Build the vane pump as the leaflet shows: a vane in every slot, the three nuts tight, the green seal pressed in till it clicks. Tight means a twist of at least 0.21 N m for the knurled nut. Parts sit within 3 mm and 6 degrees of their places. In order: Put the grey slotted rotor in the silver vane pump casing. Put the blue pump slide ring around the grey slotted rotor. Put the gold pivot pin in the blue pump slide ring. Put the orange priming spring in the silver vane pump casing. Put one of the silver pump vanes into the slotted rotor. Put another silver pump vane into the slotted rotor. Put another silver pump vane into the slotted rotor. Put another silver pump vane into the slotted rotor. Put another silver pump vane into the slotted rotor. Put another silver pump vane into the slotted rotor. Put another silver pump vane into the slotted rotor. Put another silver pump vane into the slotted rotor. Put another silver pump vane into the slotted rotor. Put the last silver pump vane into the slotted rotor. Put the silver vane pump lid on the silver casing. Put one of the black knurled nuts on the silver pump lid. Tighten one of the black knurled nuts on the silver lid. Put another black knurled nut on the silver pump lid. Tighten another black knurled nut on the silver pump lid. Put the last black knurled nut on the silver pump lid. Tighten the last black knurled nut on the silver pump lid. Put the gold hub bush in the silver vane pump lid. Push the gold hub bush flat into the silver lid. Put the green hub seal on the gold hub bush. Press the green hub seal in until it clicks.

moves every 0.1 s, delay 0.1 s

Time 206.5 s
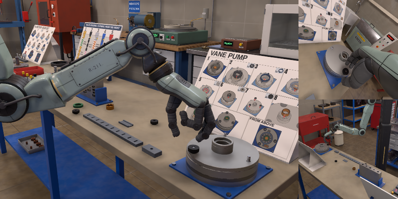C518 R524581425501600500595499470044t519524648i531588650m508587650r487549580e415556417

R464492539500486501500t500501500
R463495539500486501500
R462497539500486501500
R462499540500485501500
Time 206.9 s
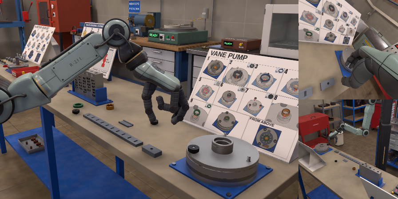C518 R507577442501600499599499490042t519525648i531587650m508587650r487549580e405558417

R462500541501485501500
R462501541501486501500
R462502541501486501500
R462503540501485501500
